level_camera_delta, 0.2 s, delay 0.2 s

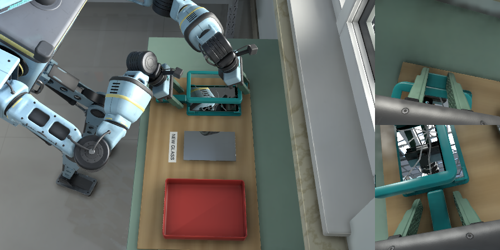R -30 1096 795, 53 85 0, -2 1 -100, 54. L 190 1062 817, 51 86 -2, -3 -1 -100, 31. Base. Camera 1900, 0 85 53, 100 0 0

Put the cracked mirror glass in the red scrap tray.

R502472500500500500556 L495499592500500499469 B500500500
